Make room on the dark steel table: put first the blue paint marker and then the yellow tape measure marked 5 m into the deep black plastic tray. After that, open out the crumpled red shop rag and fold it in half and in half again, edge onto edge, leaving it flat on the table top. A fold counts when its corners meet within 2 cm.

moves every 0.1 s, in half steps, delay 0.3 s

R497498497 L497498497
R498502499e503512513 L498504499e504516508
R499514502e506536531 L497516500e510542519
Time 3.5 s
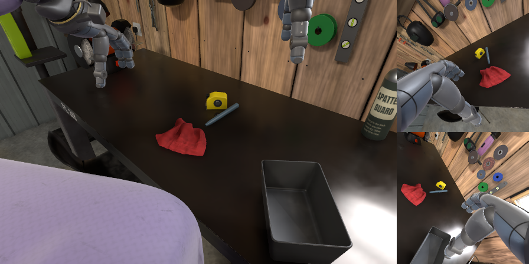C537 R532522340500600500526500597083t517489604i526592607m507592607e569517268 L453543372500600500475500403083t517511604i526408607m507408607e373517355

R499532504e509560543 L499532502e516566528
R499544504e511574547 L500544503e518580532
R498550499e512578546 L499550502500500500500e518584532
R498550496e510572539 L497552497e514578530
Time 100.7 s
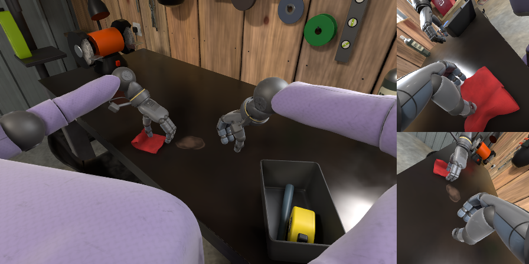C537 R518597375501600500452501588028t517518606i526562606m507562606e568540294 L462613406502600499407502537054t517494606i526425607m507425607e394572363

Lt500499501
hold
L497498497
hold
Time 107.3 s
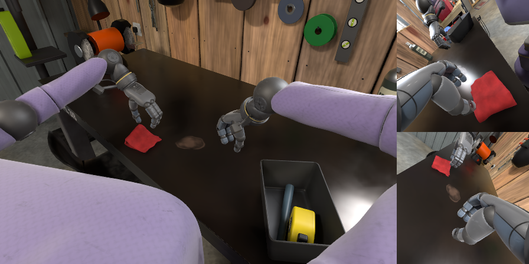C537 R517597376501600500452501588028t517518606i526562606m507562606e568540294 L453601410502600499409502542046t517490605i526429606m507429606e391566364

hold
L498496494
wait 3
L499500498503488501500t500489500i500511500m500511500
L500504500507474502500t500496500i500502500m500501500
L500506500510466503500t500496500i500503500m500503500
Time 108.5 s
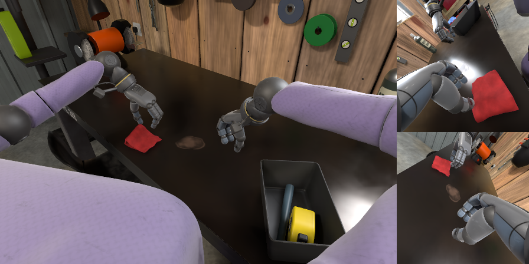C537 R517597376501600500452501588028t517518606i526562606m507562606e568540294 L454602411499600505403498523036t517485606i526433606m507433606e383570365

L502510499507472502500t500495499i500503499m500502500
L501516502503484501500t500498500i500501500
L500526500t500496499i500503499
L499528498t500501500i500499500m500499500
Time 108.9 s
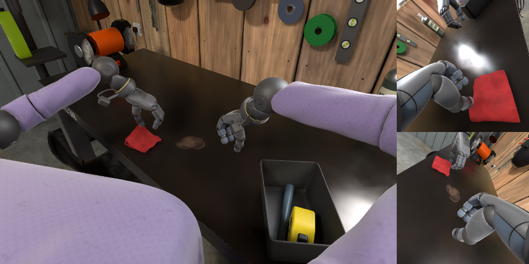C537 R517597375501600500452501588028t517518606i526562606m507562606e568539294 L455604411495599510400495502028t517482606i526439606m507439606e378571364

L499524498502500499500t500496500i500503500m500501500
L499512498t500502500i500499500m500499500
Lt500497500i500503500m500501500
Lt500502500i500499500m500499500
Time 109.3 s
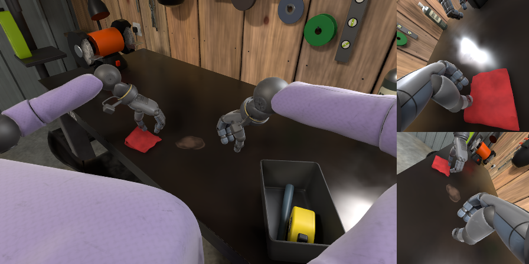C537 R517597376501600500452501588028t517518606i526562606m507562606e568539294 L455610412494599511400494494024t517479605i526440606m507440606e377575364

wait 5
L499498498
hold
hold
L497496499
L497498499
L499502498
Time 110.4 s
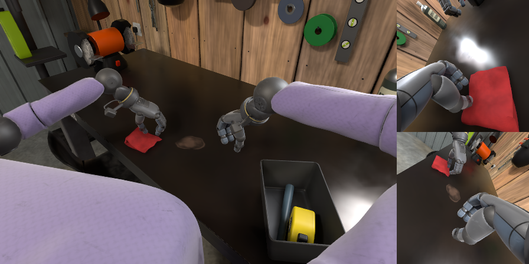C537 R517597376501600500452501588028t517518606i526562606m507562606e568539294 L455611412494599512400495494025t517480605i526440606m507440606e378575364

L499504498
L499504498
L497502499
hold
Lt500498500i500501500
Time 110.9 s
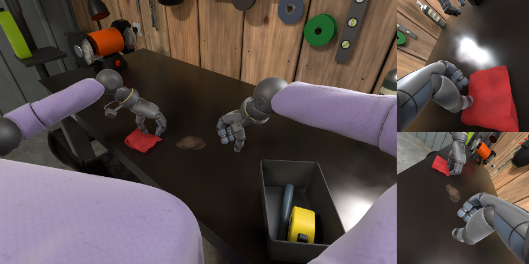C537 R517597376501600500452501588028t517518606i526562606m507562606e568539294 L455612412494599512400495494025t517480605i526440606m507440606e378576363

Lt500494499i500504499m500502500
Lt501491498i500506498m500503499
Lt500493499
L499500498t500498500i500503499m500501500
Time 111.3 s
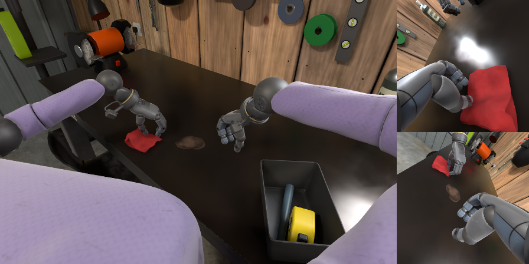C537 R517597376501600500452501588028t517518606i526562606m507562606e568539294 L455613412494599512400495494023t517478605i526440606m507440606e378576363

Lt500502501i500501501m500499501
L499502496i500500501
L497502497m500499501
L497502499
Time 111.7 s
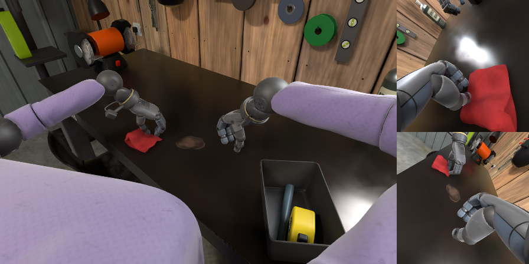C537 R517597376501600500452501588028t517518606i526562606m507562606e568539294 L455613412494599512400495494014t517473604i526444605m507444605e378576363

Lt500502501
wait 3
L496500499500506500500t499504501i500498501m500497501
L494500500500514500500t499509501i500493501m500493501
L492502501499516498500t499512500i500489500m500489500
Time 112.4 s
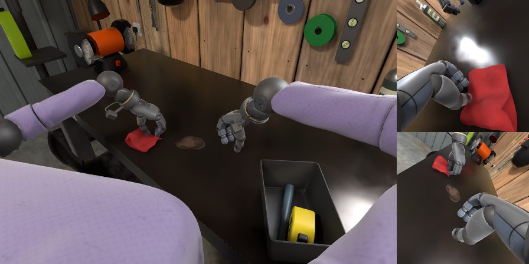C537 R518597375501600500452501588028t517518606i526562606m507562606e568539294 L455613412494599512400495494015t517474605i526444606m507444606e378576363

L492502501499516498500t500512500i500489500m500490500
L494502500500516500500t500510499i500491500
L496500499502514499500t500508500i500493501
Lt500506500i500494501
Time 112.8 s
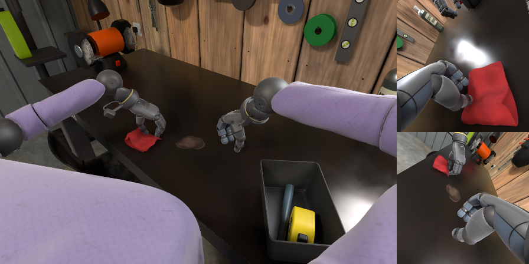C537 R517597375501600500452501588028t517518606i526562606m507562606e568539294 L454613413496599512400496503029t517481606i526437606m507437606e379576363

L497500499500504500500t500504500
hold
L499502496500500500500
Lt501500500
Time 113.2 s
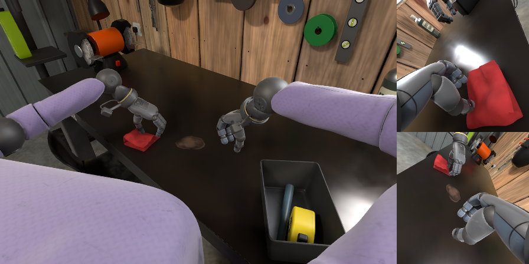C537 R517597376501600500452501588028t517518606i526562606m507562606e568539294 L454613413498599513401496511042t517489605i526432606m507432606e380576363

Lt500497500i500499500
Lt501492500i500504500m500502500
L497492499496504501500t501488500i500507499m500504500
L497482499494510500500t501489499i500508499m500504500
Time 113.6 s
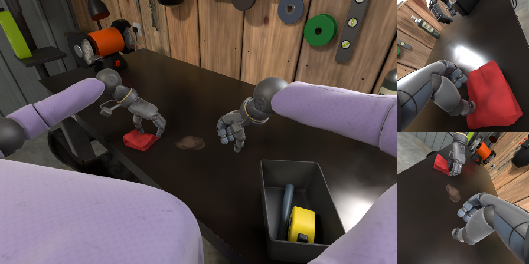C537 R517597375501600500452501588028t517518606i526562606m507562606e568539294 L454613413498599512401497511043t517490605i526432606m507432606e380576363

L499472498493512498500t500494499m500503499
L498470494493514498500t499506500i500497500m500497500
L496466493493516498500t499509501i500495501m500495501
L493468492491516499500i500495501m500495501
